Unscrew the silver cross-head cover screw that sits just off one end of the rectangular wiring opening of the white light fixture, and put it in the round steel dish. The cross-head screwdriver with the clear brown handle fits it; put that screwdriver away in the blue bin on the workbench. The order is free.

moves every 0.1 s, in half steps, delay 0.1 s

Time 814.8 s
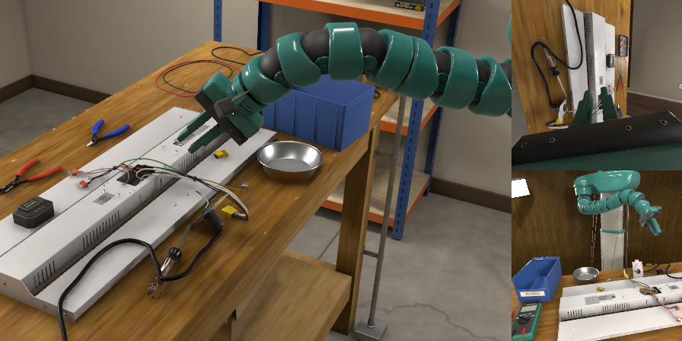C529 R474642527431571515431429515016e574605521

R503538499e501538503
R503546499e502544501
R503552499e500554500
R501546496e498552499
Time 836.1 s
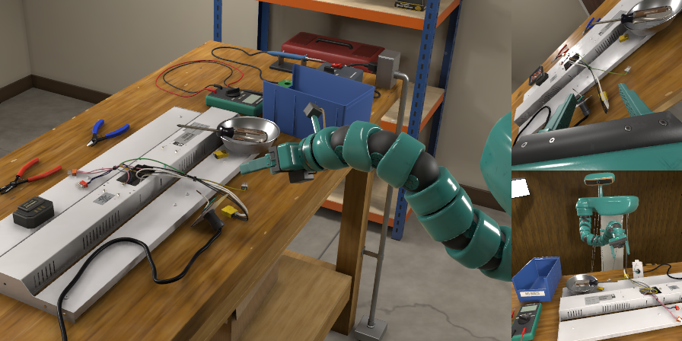C529 R505673559429550549568529568075e592671511

R451532420551478492500e500550446
R452540442537484493503
R463532468520490497500
R478518489
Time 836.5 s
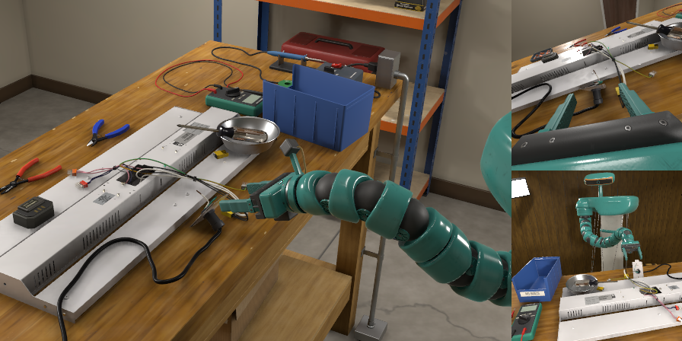C529 R495680544425539553558501581075e591681499

R492508499
hold
R501498498
hold
hold
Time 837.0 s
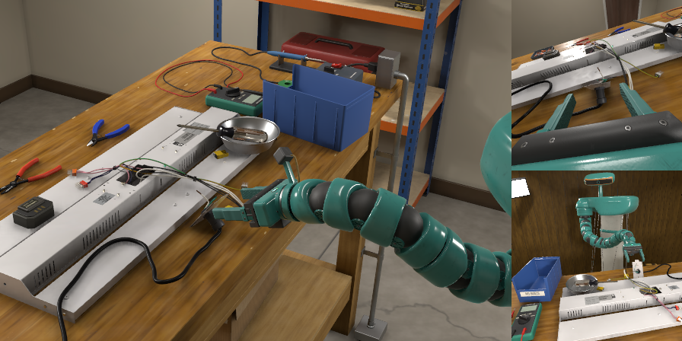C529 R493682544424538553557500582078e590683499

hold
R483508510
R467518523
R464522526
R468522520
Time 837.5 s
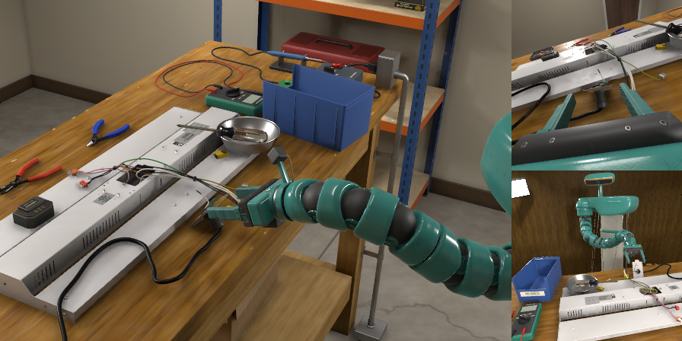C529 R489683546424537553557500582078e588683503

R477512514
R485510511
R493506506
hold
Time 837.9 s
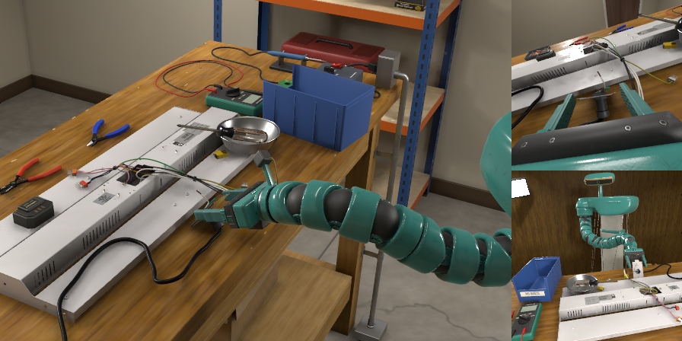C529 R484687550424538553557500582078e584682510

hold
R501498498500500500495
R501498498
hold
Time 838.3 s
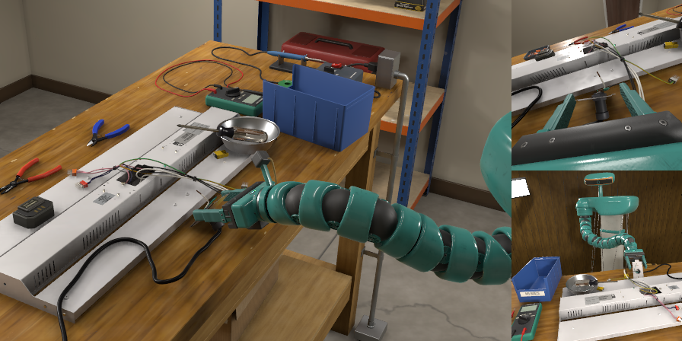C529 R483688551424538553557500582078e584682510

hold
R501498498500500500495
hold
R503498499500500500495
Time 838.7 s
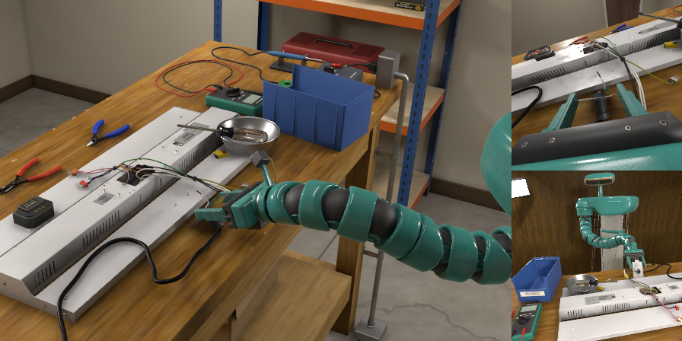C529 R483688551424538553557500582068e584682510

hold
R503498499500500500495
hold
R501498498500500500495
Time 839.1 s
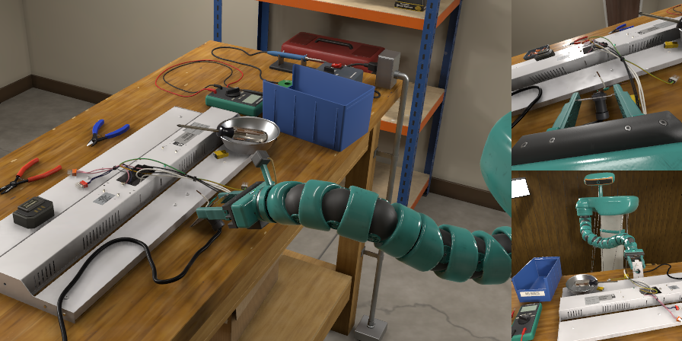C529 R483688551424538553557500582058e584682510

hold
R501498496502500501495
hold
R501496496499500502495
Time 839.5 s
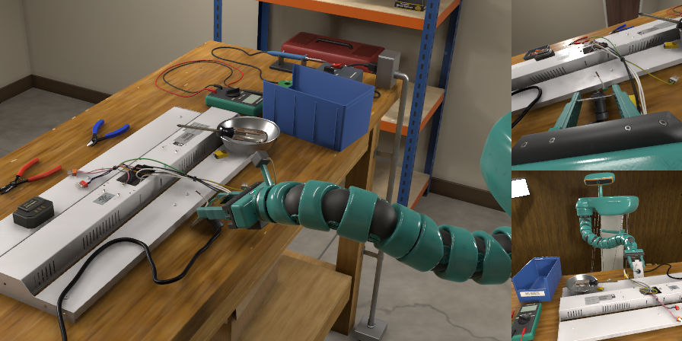C529 R483688550424538553557500582055e584682510

R503488499
R503478499500500500500
R496468499500498500500
R493462497500496500500
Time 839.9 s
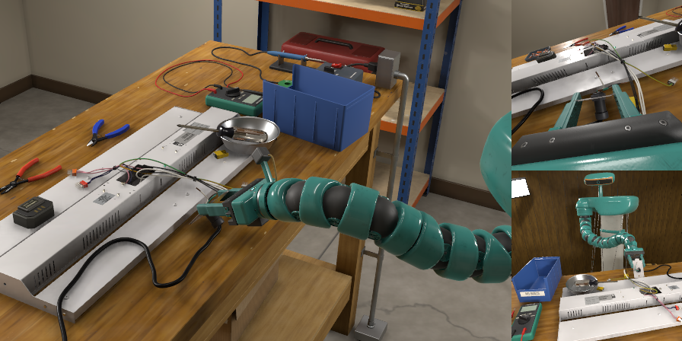C529 R483685550424538553557500582054e584681510

R489464496500496500500
R489472496500496500500
hold
hold
